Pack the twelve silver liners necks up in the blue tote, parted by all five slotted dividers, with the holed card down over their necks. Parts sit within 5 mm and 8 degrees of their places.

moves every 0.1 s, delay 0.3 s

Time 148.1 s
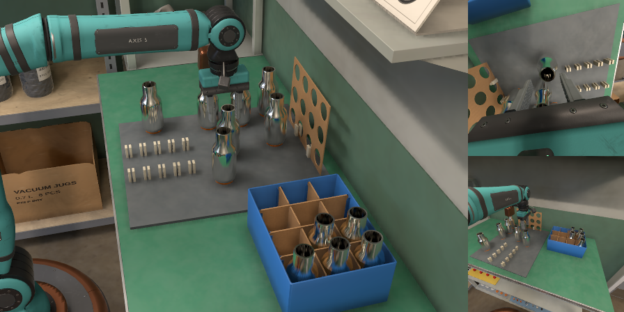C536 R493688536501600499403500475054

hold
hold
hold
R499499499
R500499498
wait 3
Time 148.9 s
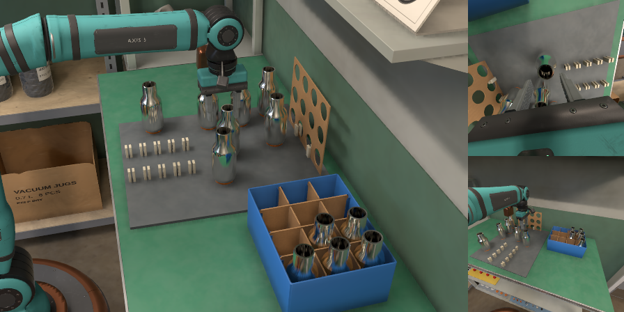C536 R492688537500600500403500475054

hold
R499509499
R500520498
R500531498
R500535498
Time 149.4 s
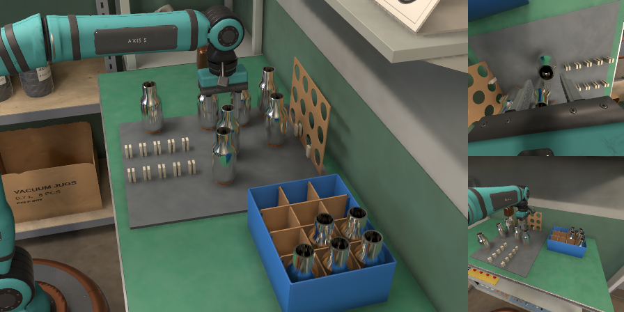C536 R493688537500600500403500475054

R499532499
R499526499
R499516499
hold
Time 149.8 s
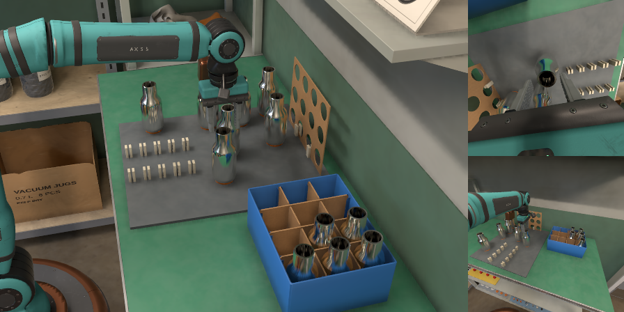C536 R493697536500600500403500475054

hold
hold
R499499500500500500476
hold
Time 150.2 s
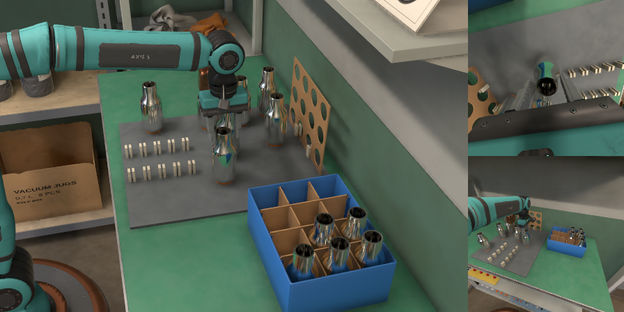C536 R493702536500600500403500475054

hold
hold
hold
hold
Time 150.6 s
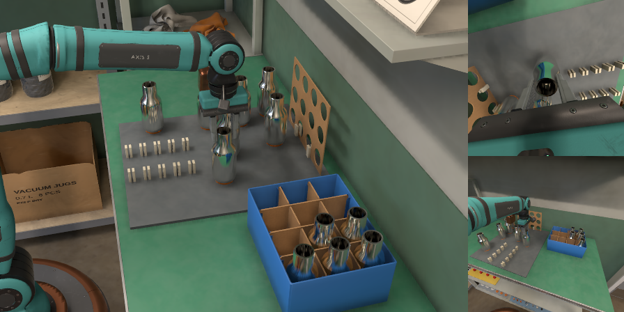C536 R493702536500600500403500475040

R499486500
R499471500
R499450499
R499435499
R499426499
R499422500
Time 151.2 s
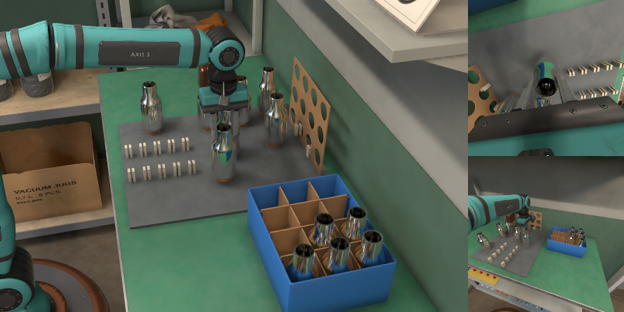C536 R493698536500600500403500475040

R499424500
R499428499
R500439496
R502450491
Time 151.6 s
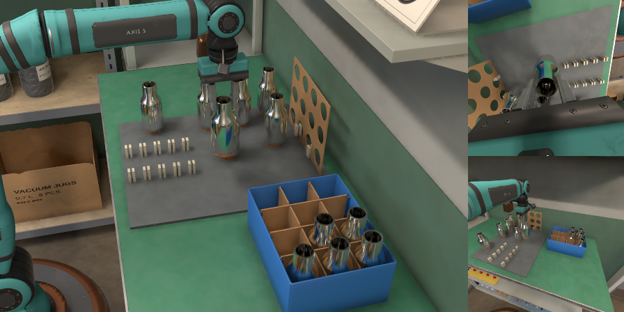C536 R493677536500600500403500475040

R506462481
R511471469
R518480452
R524487438
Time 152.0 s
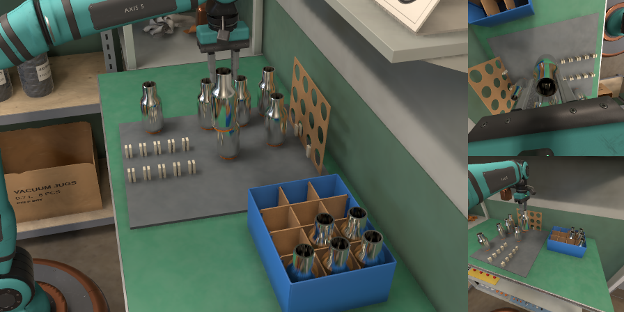C536 R493659535500600500403500475040

R528495426
R531502419
R532510416
R532515416
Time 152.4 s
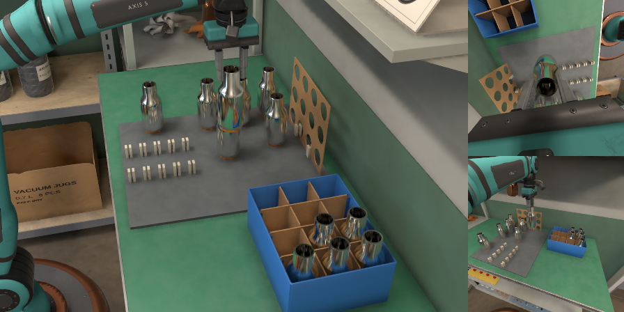C536 R499653522500600500403500475040

R532520416
R532524418
R532527418
R533528419
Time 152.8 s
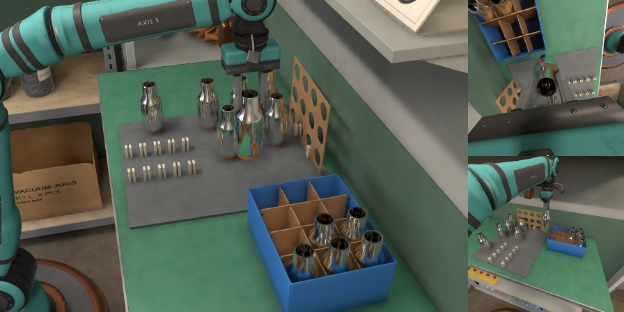C536 R508656497500600501403500475040

R533528421
R533526426
R528522439
R522517453
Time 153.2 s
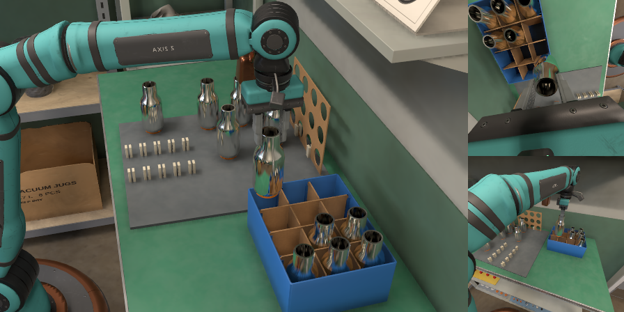C536 R518664473500600501403500475040

R514511471
hold
hold
hold
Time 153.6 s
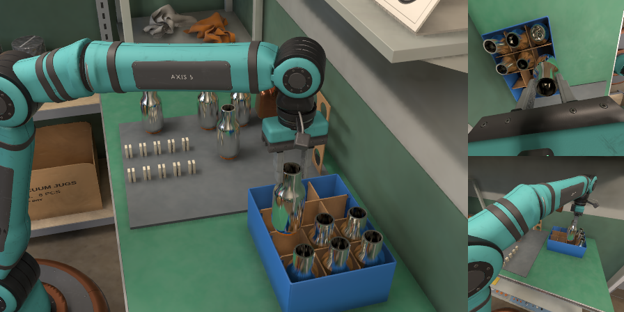C536 R527671454500600500403500475040

hold
hold
hold
R498498502
hold
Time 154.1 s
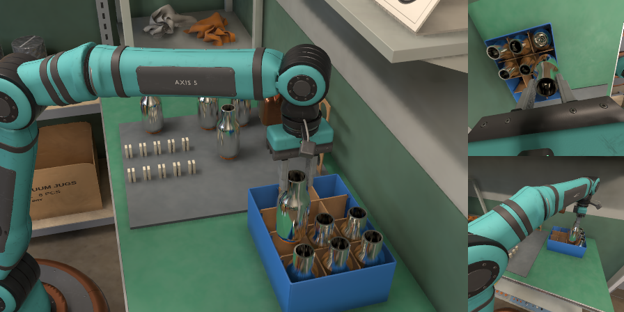C536 R528672452500600500403500475040

hold
R499510501
R499525501
R499546500
R498562501
R498567501
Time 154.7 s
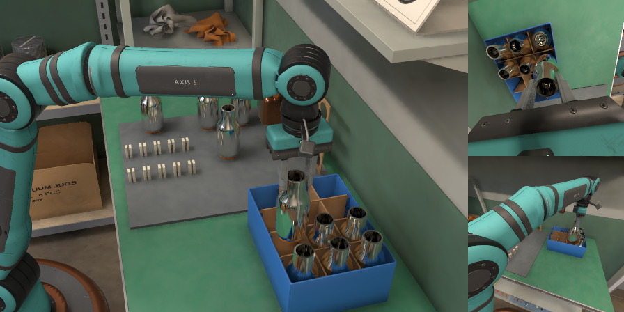C536 R528672452500600500403500475040

R498565501
R498551501
R499537500
R499521500
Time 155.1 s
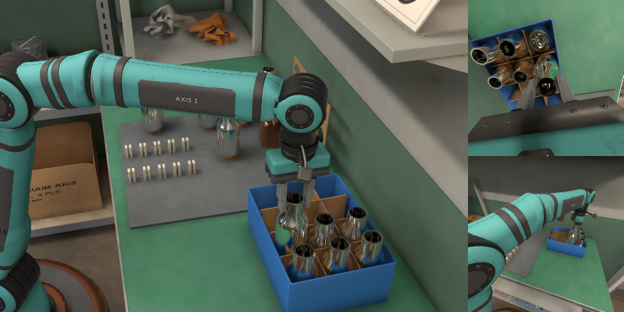C536 R528688452500600500403500475040

R499510501500500500514
R499503501
hold
hold
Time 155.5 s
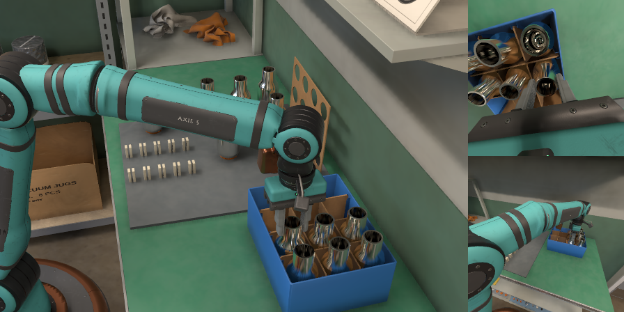C536 R528702452500600500403500475040

hold
hold
R498485501
R498471501
R497458505
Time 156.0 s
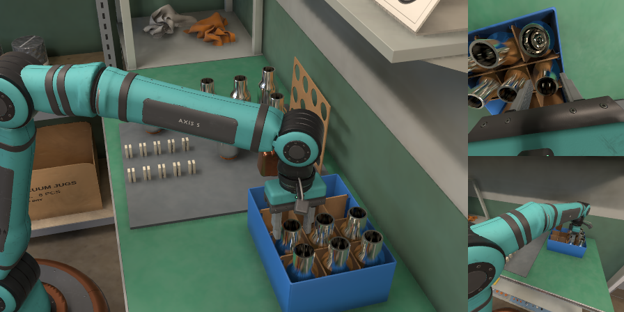C536 R528703452500600500403500475054

R495453512
R491454527
R487456542
R481461561
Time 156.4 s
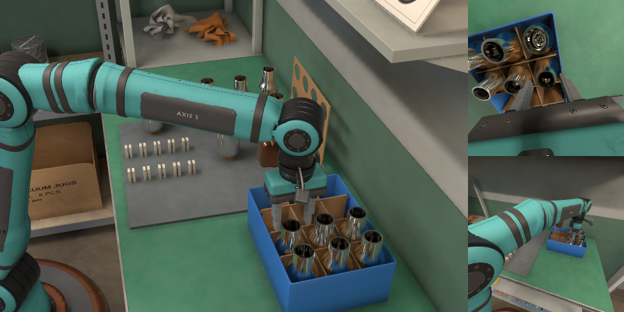C536 R528696452500600500403500475054

R477467574
R473477585
R472486590
R471494592
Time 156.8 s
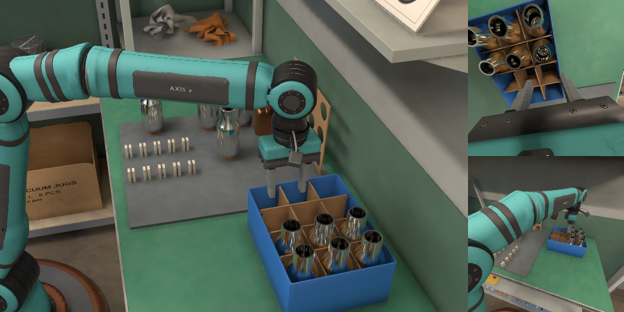C536 R525683465500600500403500475054

R471501593
R470506593
R470510593
R470511593
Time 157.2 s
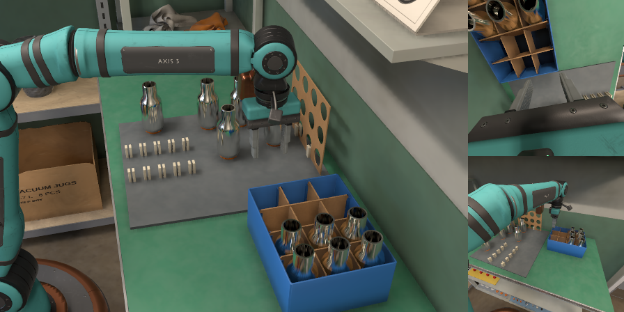C536 R517679491500600499403500475054

R471513593
R471512593
R471511592
R471511591
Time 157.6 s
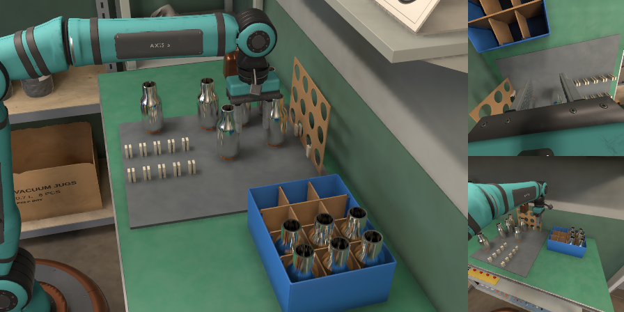C536 R509682519500600499403500475054

R473510587
R477509574
R482506558
R488504536
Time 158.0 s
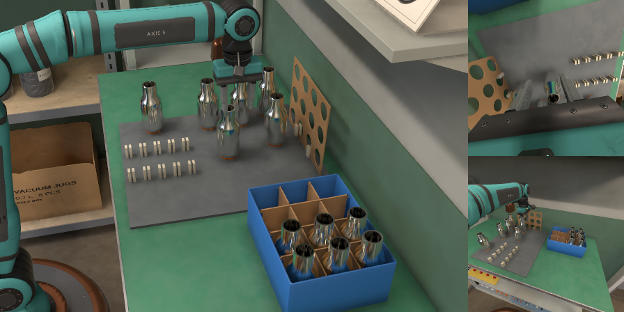C536 R500685546500600499403500475054

hold
hold
hold
hold
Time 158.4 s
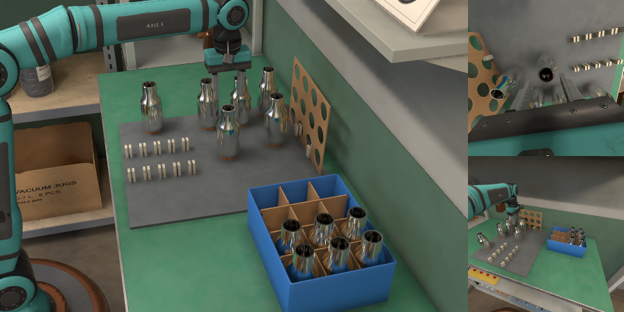C536 R495688564500600499403500475054

hold
hold
hold
R500499498
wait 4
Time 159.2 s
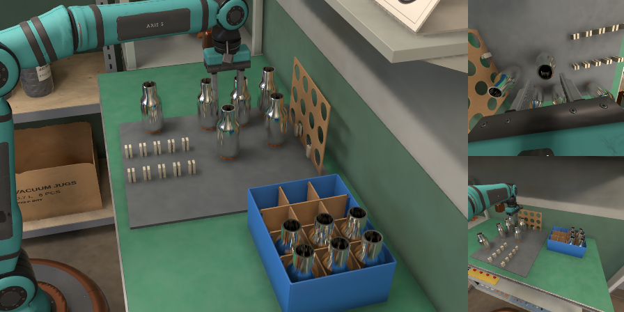C536 R495688565500600500403500475054

R500509498
R500519497
R500530497
R500534497
R499532498
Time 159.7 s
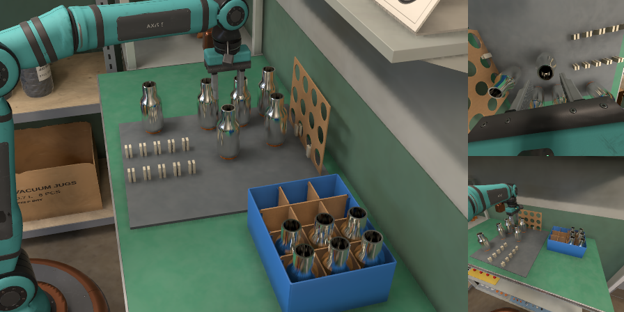C536 R495688564500600500403500475054

R499525498
R499516499
hold
hold
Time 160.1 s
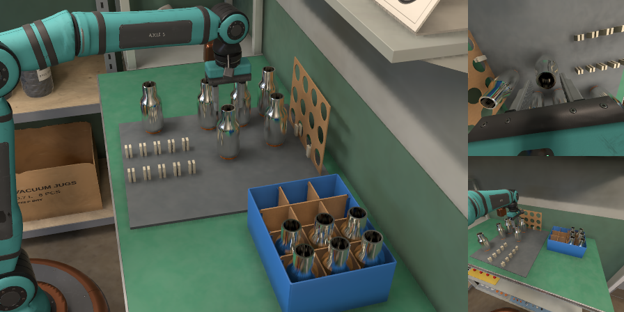C536 R495698564500600500403500475054

hold
R500499499500500500476
hold
hold
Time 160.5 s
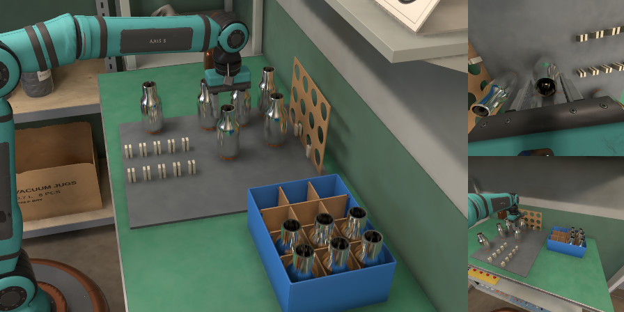C536 R495702564500600500403500475054

hold
hold
hold
R499484499
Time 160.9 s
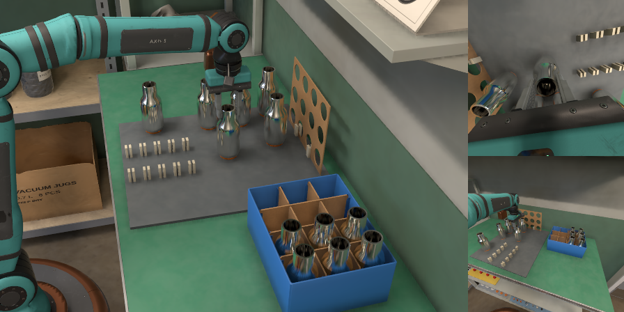C536 R496702564500600500403500475040

R499468499
R499450499
R500439498
R504439494
R509443486
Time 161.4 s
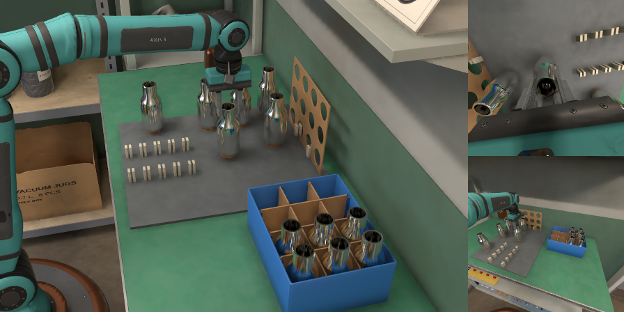C536 R496700564500600500403500475040

R519449472
R530454458
R540460444
R548468434
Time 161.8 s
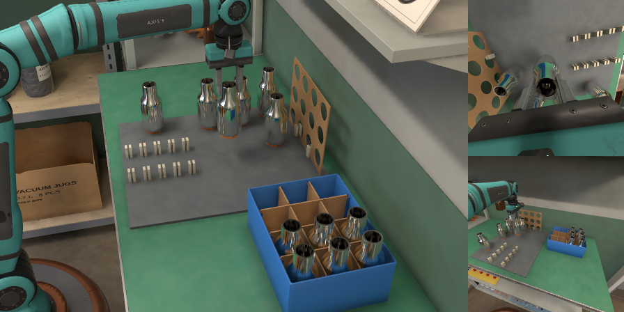C536 R497682562500600500403500475040

R553477427
R556485423
R557492421
R557498421
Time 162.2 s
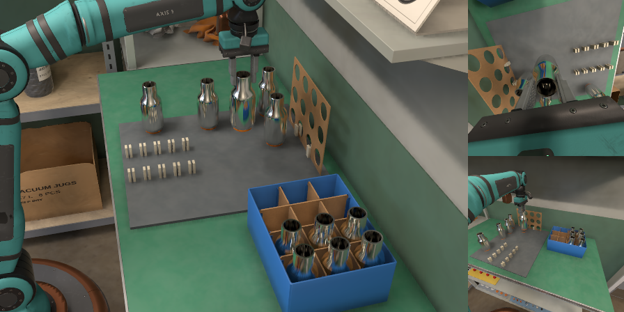C536 R507670549500600500403500475040

R557502421
R557505421
R557506421
R557507422
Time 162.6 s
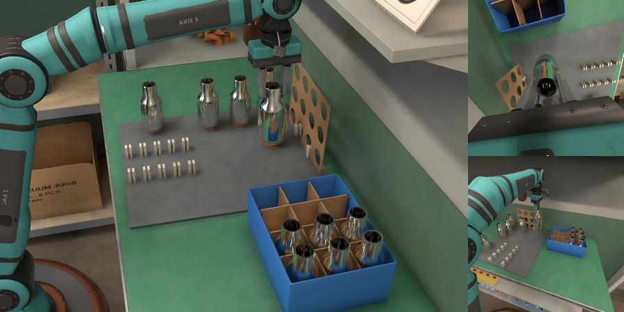C536 R524666526500600500403500475040

R556508423
R553509426
R545509437
R534508451
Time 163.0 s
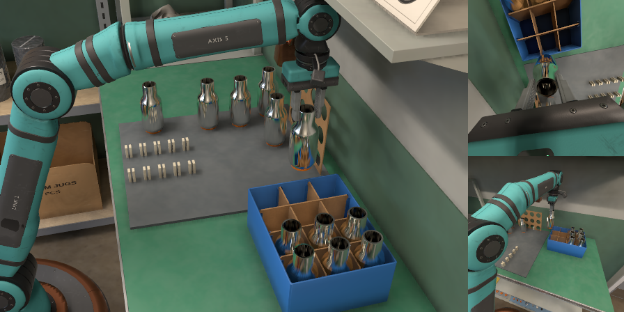C536 R541668503500600500403500475040

R521505470
hold
hold
hold
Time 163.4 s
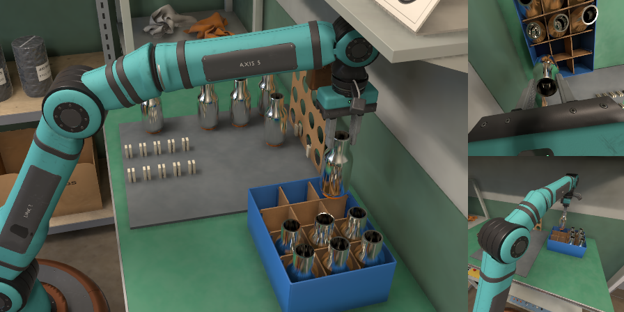C536 R556671482500600500403500475040

hold
hold
hold
R498498502
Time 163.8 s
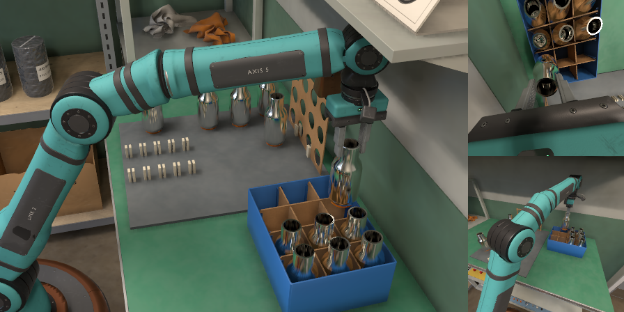C536 R558672478500600500403500475040

R498498503
hold
hold
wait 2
R499510500
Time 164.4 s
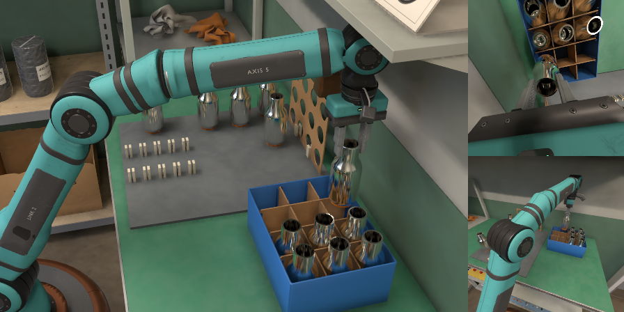C536 R558672479500600500403500475040

R499525499
R499546499
R499562499
R499568500
R498565501
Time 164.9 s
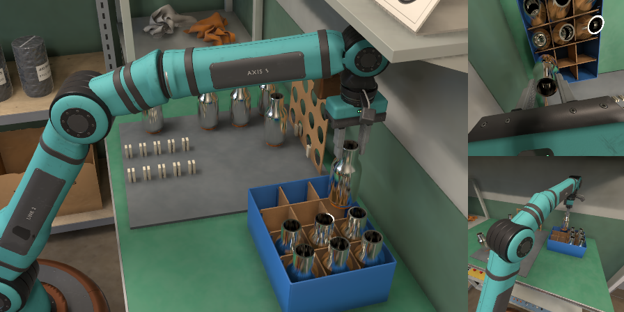C536 R558674479500600500403500475040

R498551501
R498537501
R498521501
R499510500500500500514
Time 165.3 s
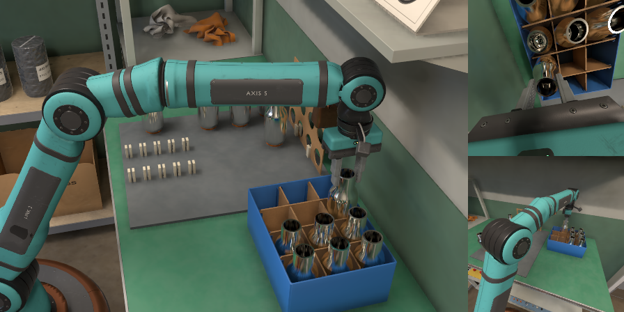C536 R559693478500600500403500475040

hold
hold
R499499501
hold
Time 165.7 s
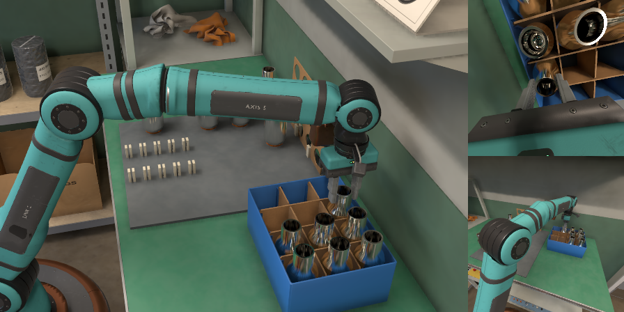C536 R558703478500600500403500475043

hold
R499484501
R499471501
R497458506
R495453513
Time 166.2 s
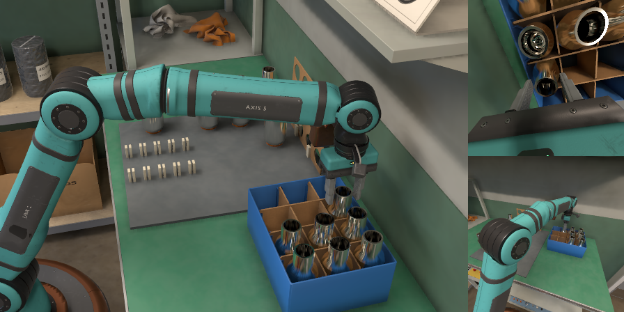C536 R558703478500600500403500475054

R490453528
R486455544
R480462562
R476469576
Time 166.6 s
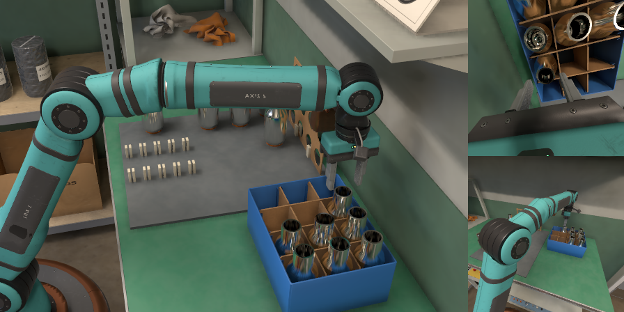C536 R558692480500600500403500475054

R473479587
R471488592
R471497594
R471504594501499500500
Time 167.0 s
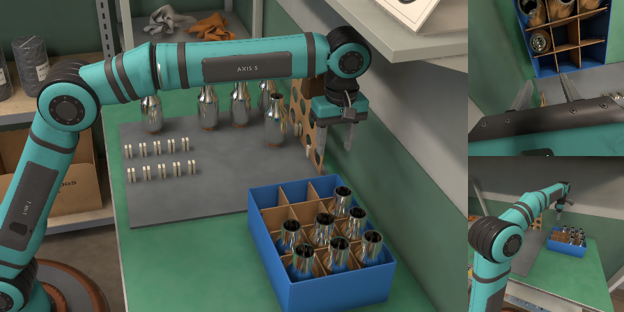C536 R553681498500600499403500475054

R471508594
R470512594
R470513594501500500500
R471513593
